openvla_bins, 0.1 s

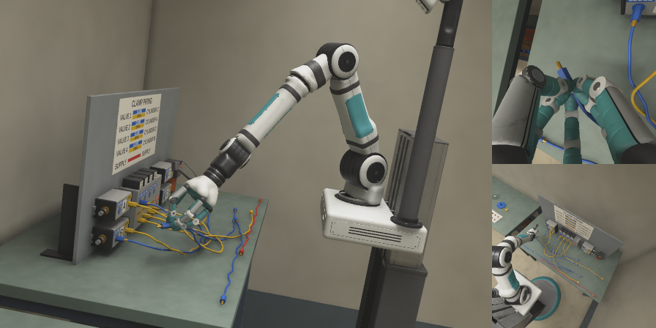R -189 157 1343, -63 73 -26, 49 63 60, 4, tips 0 -14 140, 8 -5 146, 6 4 146, -8 5 147, -11 -5 146. Base. Camera 565, 15 -97 -19

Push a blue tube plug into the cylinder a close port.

121 124 135 126 153 132 55 128 129 127 128 128 128 128 128 128 128 128 127 128 128 127 128 128 128
